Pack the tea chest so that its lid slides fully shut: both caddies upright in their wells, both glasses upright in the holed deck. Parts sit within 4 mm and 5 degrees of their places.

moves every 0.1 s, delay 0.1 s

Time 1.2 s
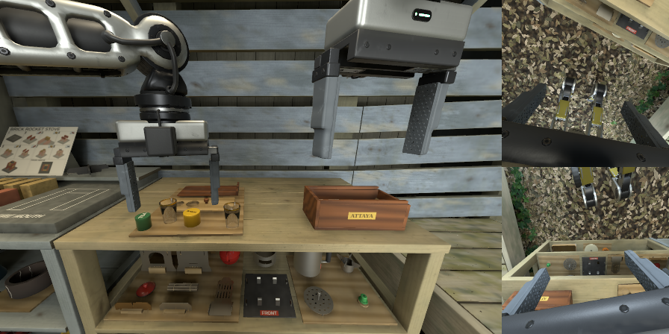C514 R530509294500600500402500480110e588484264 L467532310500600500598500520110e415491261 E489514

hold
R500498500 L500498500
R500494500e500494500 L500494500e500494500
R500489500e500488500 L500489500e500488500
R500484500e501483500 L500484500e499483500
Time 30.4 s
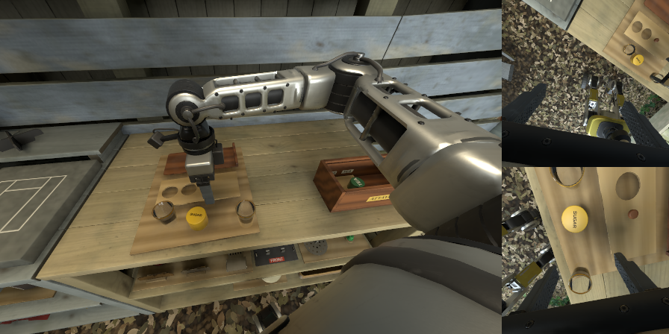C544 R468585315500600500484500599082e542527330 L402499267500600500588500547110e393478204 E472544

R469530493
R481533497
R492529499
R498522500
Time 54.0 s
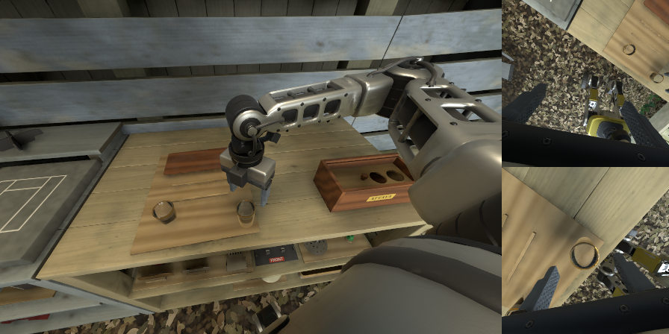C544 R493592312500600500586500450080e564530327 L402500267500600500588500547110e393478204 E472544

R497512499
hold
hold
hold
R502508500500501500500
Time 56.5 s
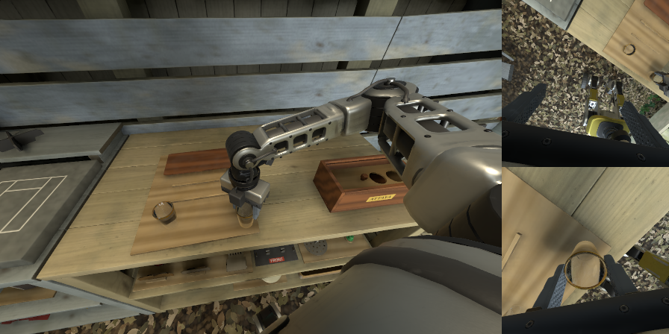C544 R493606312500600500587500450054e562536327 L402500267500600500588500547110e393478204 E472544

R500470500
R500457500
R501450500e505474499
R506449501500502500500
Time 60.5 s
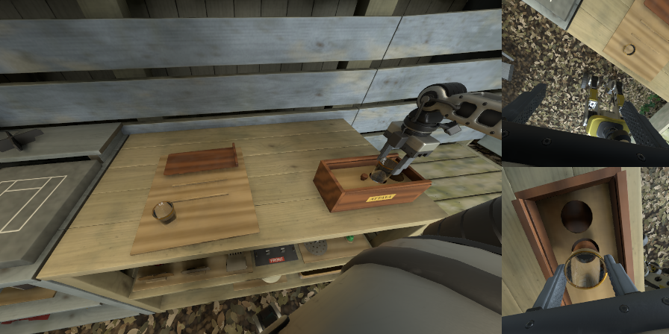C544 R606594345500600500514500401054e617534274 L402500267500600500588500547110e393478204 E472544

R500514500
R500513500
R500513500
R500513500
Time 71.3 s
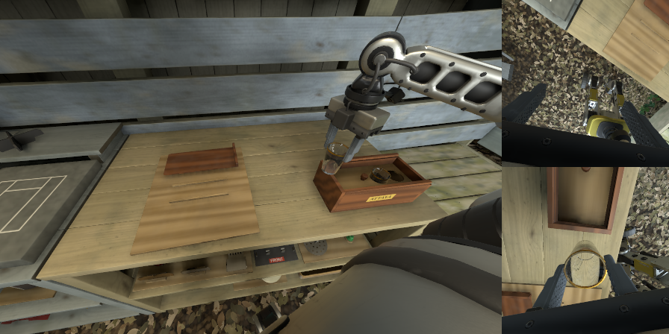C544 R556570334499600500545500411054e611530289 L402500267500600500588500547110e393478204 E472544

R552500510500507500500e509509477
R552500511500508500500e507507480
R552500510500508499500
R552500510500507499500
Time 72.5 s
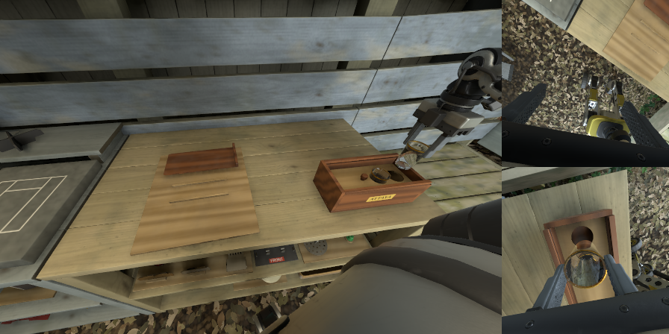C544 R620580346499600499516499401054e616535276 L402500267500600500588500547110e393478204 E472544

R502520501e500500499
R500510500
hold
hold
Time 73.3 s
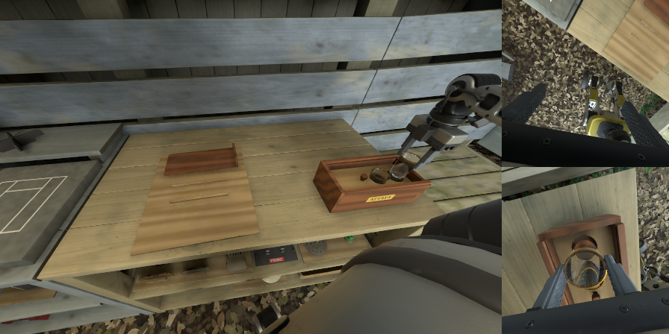C544 R621590347500600500515500401054e616535275 L402500267500600500588500547110e393478204 E472544

R499513501
R500513500
R500513500
R500513500
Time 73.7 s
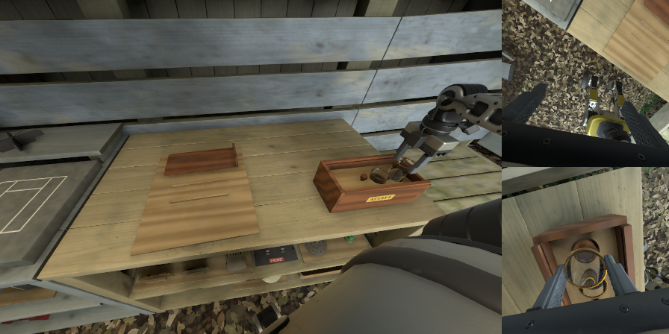C544 R621596347500600499515499401054e616535276 L402500267500600500588500547110e393478204 E472544

R500513500
R500513500
R500513500
R500512500
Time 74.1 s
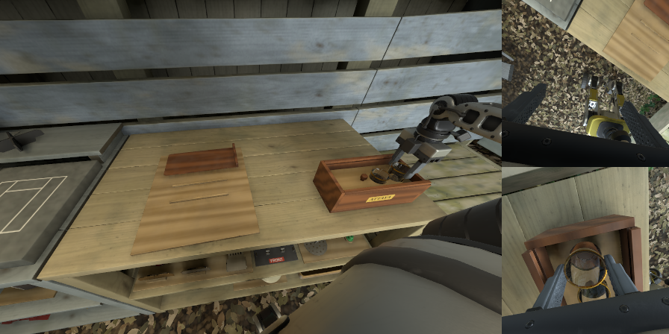C544 R621602348500600499515499401054e616535277 L402500267500600500588500547110e393478204 E472544

R500510500
R500506500
R500502500
hold
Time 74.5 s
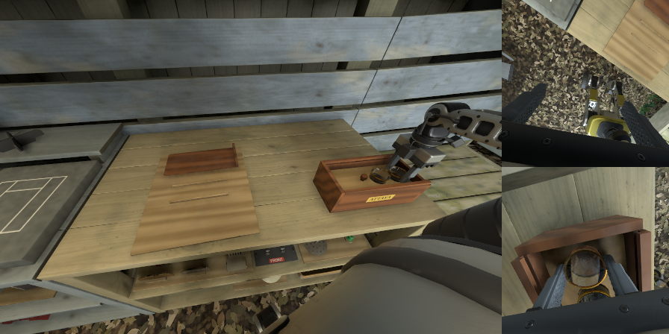C544 R621606348500600499515499401054e615535278 L402500267500600500588500547110e393478204 E472544

hold
R500500500500500500516
hold
hold
hold
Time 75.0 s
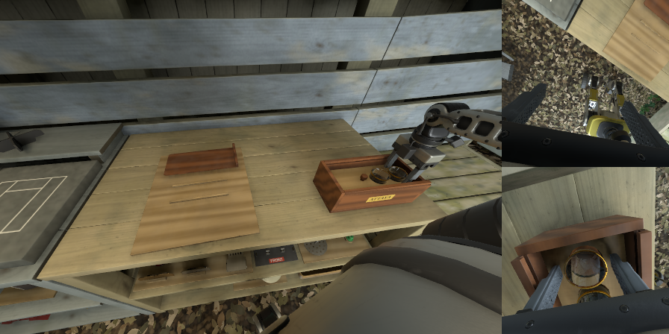C544 R621606348500600499515499401070e615535278 L402500267500600500588500547110e393478204 E472544

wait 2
R500488500
R500474500e502502495
R500465500e501504495
R500462499
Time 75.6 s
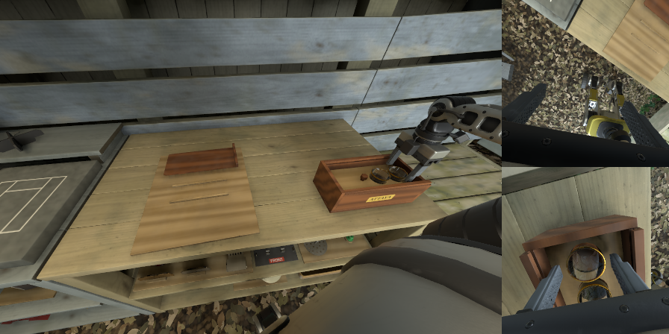C544 R621600348500600500515500401070e616534277 L402500267500600500588500547110e393478204 E472544

R500464500
R500471499
R500483500
hold
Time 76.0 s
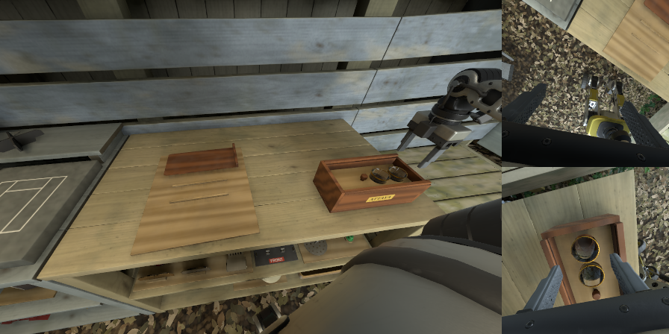C544 R621585347500600500515500401070e616535276 L402500267500600500588500547110e393478204 E472544

hold
hold
R499500500
B500500505
B500500515
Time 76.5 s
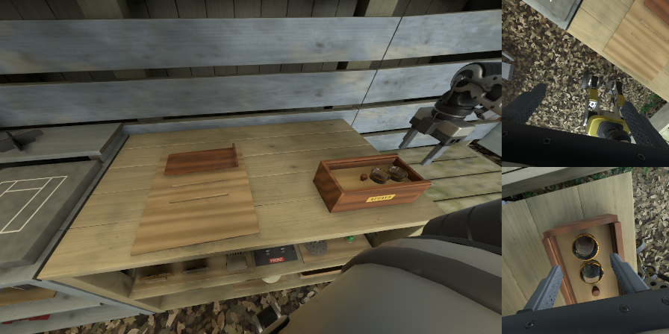C544 R621584347500600499515499401070e616535276 L402500267500600500588500547110e393478204 E472544

B500500526
R499500501 B500500536
L499500499 B500500545
R499500501 B500500554
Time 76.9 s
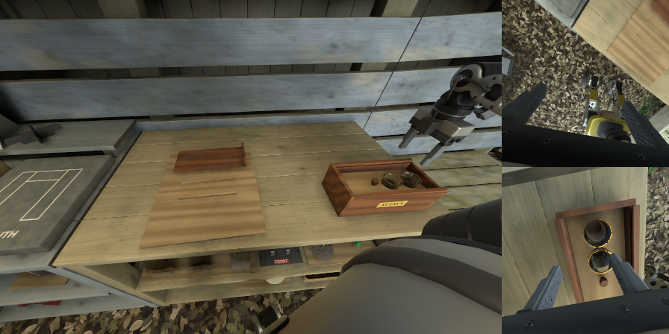C544 R621584348500600499515499401070e616535276 L402500267500600500588500547110e393478204 E472544

B500500561
B500500568
B500500573
L500500499 B500500577
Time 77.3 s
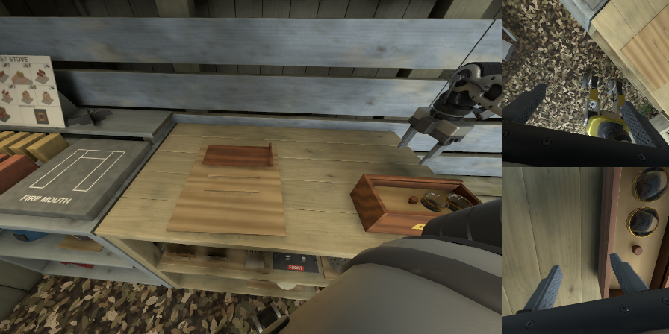C544 R621584348500600499515499401070e614535280 L402500267500600500588500547110e393478200 E472544

B500500578
R499500501 B500500579
B500500579
R500500500 B500500577
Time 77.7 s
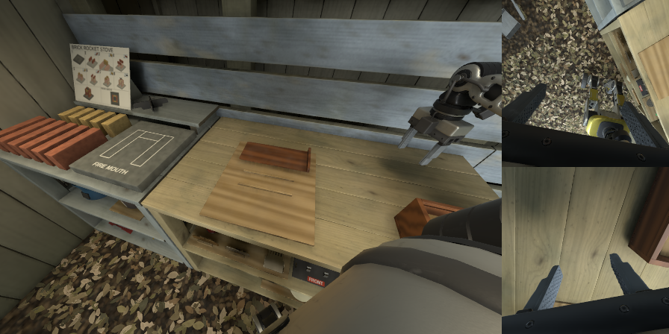C544 R621584348500600499515499401070e616534277 L402500267500600500588500547110e393478203 E472544

B500500573
B500500568
B500500562
B500500555
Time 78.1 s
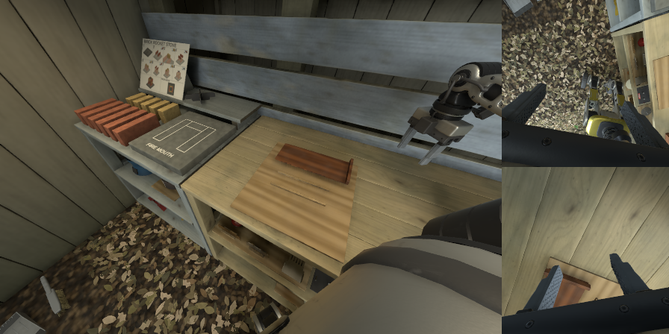C544 R621584348500600499515499401070e616534277 L402500267500600500588500547110e393478203 E472544

L500500501 B500500546
R501500499 B500500537
B500500527
R501500499 L501500500 B500500516
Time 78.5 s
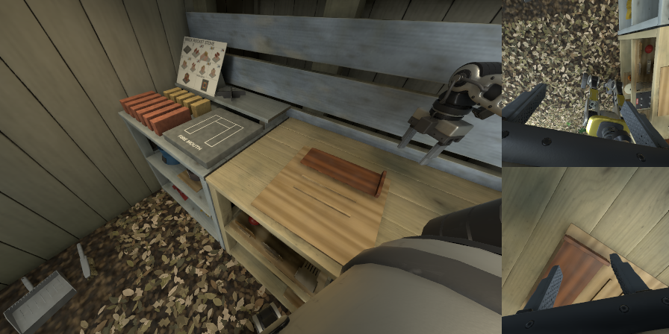C544 R621584348500600499515499401070e616534277 L402500267500600500588500547110e393478204 E472544

R501500499 L501500501
hold
R501500500
hold
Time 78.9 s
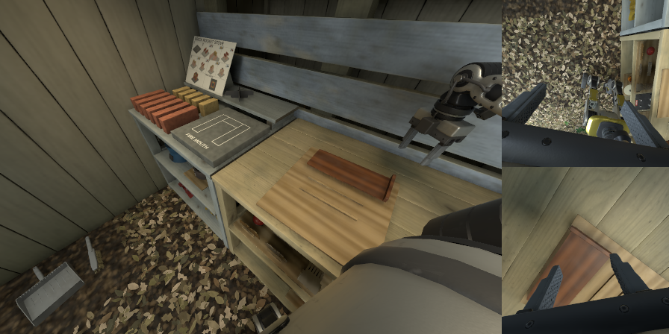C544 R621584347500600499515499401070e616535276 L402500267500600500588500547110e393478204 E472544

hold
hold
E497500
R500500500 E480500
E450500
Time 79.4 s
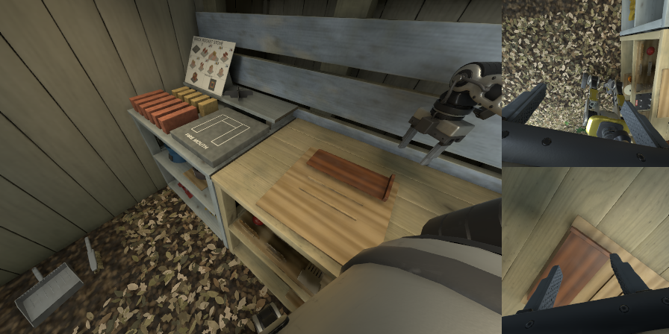C544 R621584348500600499515499401070e616535277 L402500267500600500588500548110e393478203 E471544

E416500
E390500
E380500
E389500
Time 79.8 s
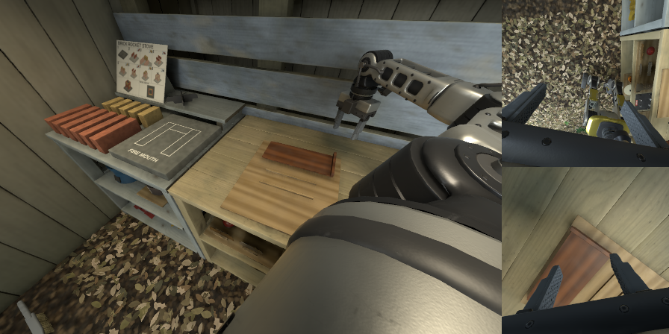C544 R571584384500600499549499413070e591535315 L394500231500600500566500575110e408478169 E451544

E415500
E450500
hold
hold
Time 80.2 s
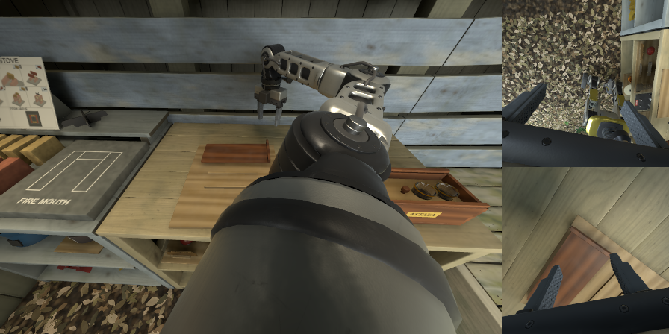C544 R511584400500600499576499435070e554535343 L399500195500600500535500594110e434478141 E431544

hold
hold
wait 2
R500500499500494500470
R501500497500489500500
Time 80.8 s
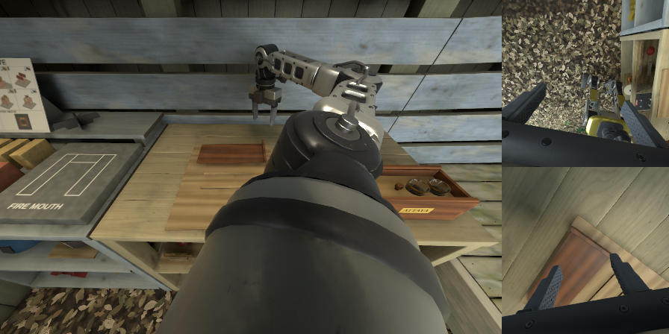C544 R510584400500600499577499436070e553535343 L399500194500600500534500594110e435478141 E430544

R502501496500485500500
R502502496500483500500
R501503496500483500500
R501504496500483500500
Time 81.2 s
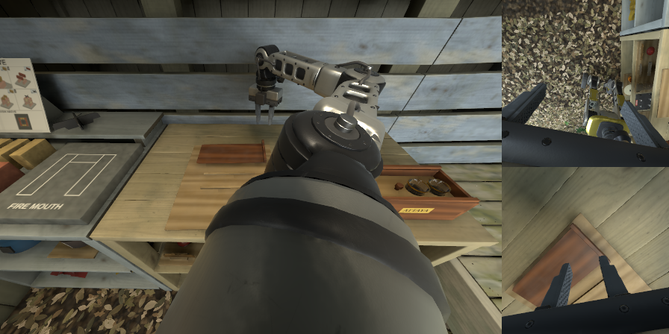C544 R510584398501600500588499453040e554534342 L399500194500600500534500594110e435478141 E430544

R501506497500483500500
R501508497500483501500
R502511496500483501500e504505497
R502514496500484500500
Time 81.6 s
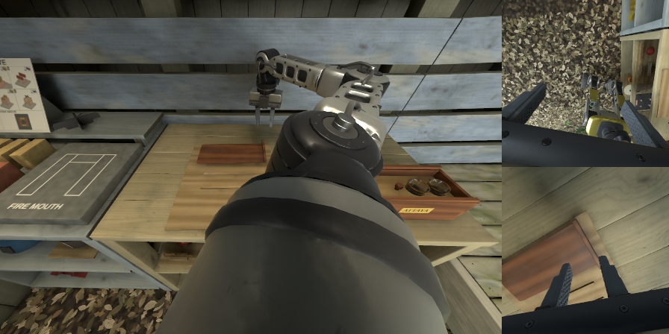C544 R510587397500600500597500477040e556534341 L399500194500600500534500594110e435478141 E430544

R501519497500486500500
R501524497500488500500
R501523498500492500500
R500519499
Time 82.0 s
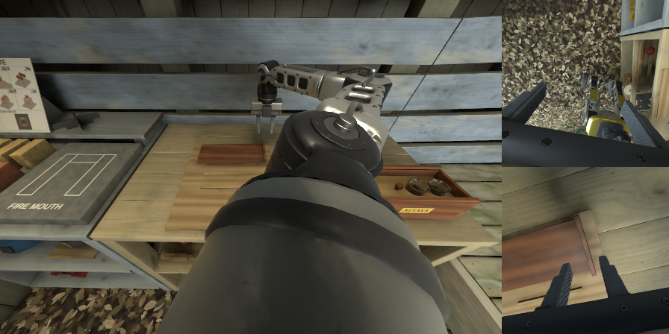C544 R511595395500600500600500499040e557535340 L399500194500600500534500594110e435478141 E430544

R500511500
R500503500
hold
hold
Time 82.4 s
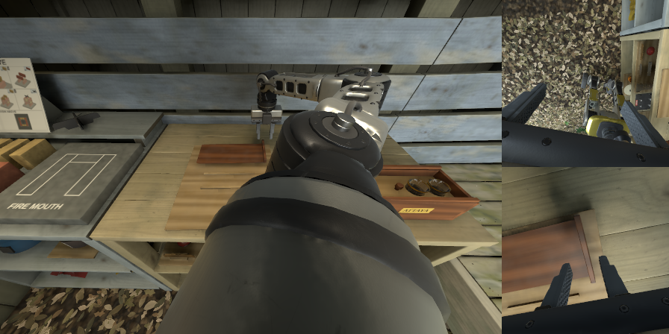C544 R511600395500600500600500502040e557535340 L399500194500600500534500594110e435478141 E430544

R500512499500499500500
R500525498
R500531498e497505501
R500531498e496504502
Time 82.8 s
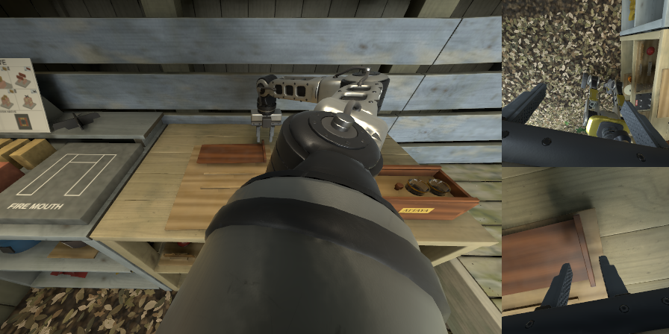C544 R511605395500600500600500503040e556535341 L399500194500600500534500594110e435478141 E430544

R500526500
R500519500
R500510500
hold
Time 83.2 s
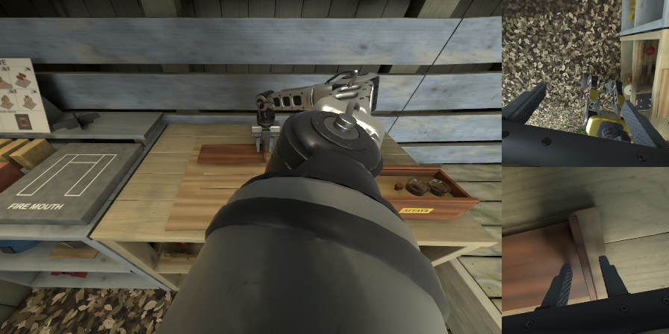C544 R511617394500600500600500503040e554536342 L399500194500600500534500594110e435478140 E430544

hold
R500500500500500500479
R500500500
hold
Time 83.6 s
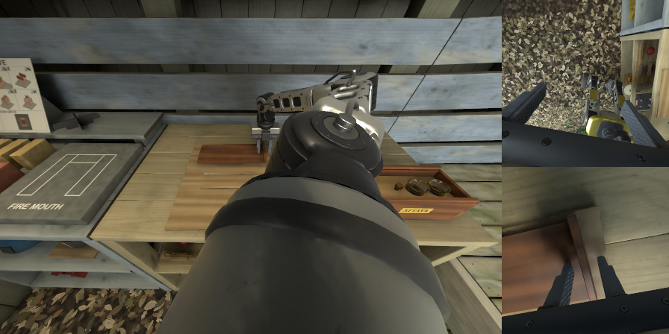C544 R511618394500600500600500503021e554536343 L399500194500600500534500594110e435478140 E430544

hold
R500500500500500500481
hold
hold
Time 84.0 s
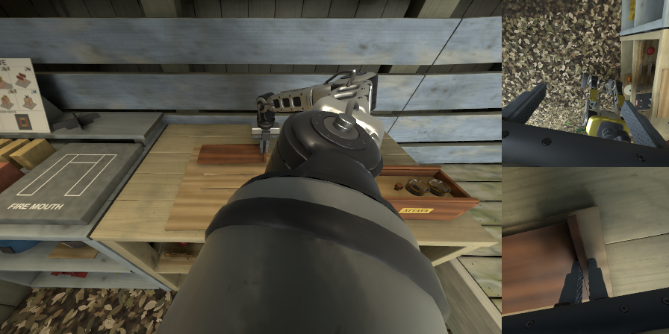C544 R511618394500600500600500503010e554536343 L399500194500600500534500594110e435478140 E430544

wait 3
R500483500
R500466500
R499455500500500501500e511502492
R500452500
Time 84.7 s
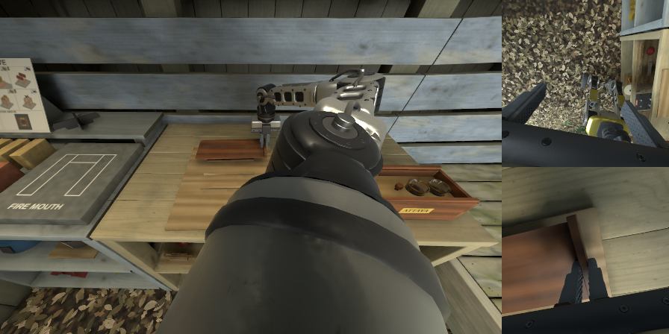C544 R511606394500600500600500503010e557536340 L399500194500600500534500594110e435478141 E430544

R500456500
R500465499
R500480500
hold
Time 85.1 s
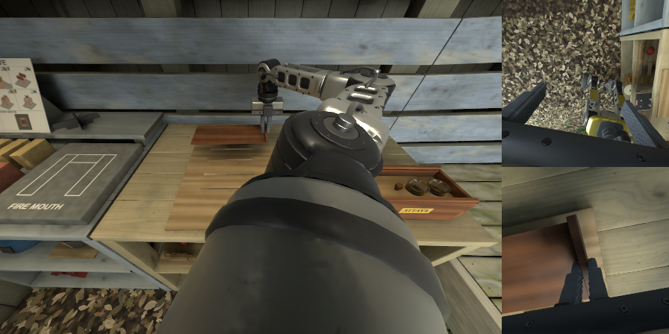C544 R511591394500600500600500503010e558536339 L399500194500600500534500594110e435478141 E430544

hold
R499500500
hold
B494500505
B483500515
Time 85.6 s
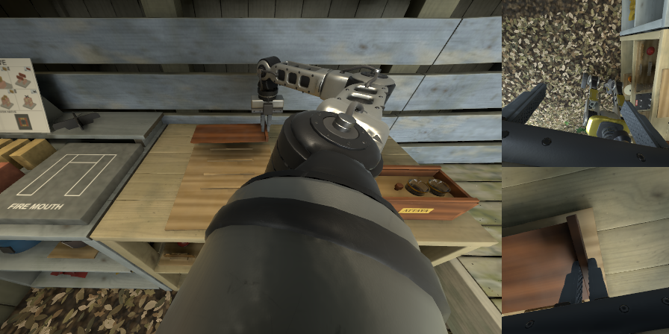C544 R511591394500600500600500503010e558535340 L399500194500600500534500594110e435478140 E430544

B471499526
R501498499 B460499535
L502499499 B451498544
R499499499 B444497551
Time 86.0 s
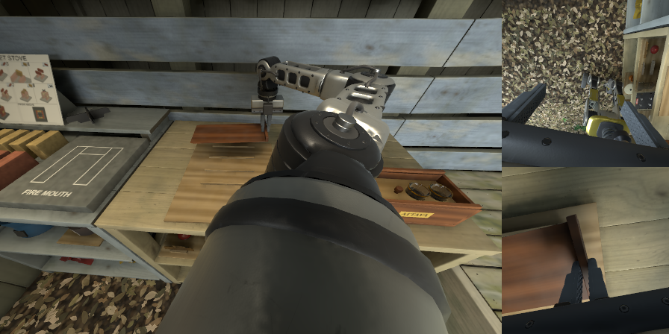C544 R511591394501600500600499503010e558535340 L399500194500600500534500594110e435478140 E430544

B438497555
R500500500 L501500499 B435497558
B435497559
B436496558
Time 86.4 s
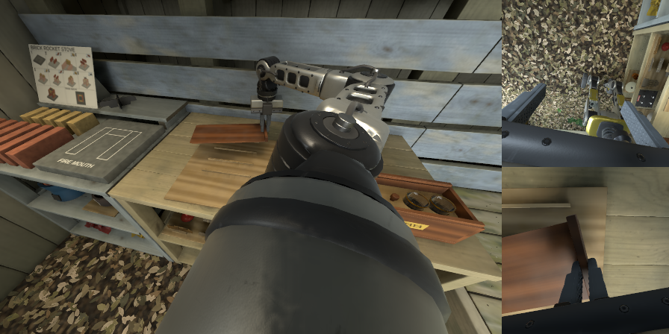C544 R511591394501600500600499503010e558535340 L399500194500600500534500594110e435478140 E430544

R500500501500500501500 B440497554
B446497549
B454498542
R499500500 B463499533
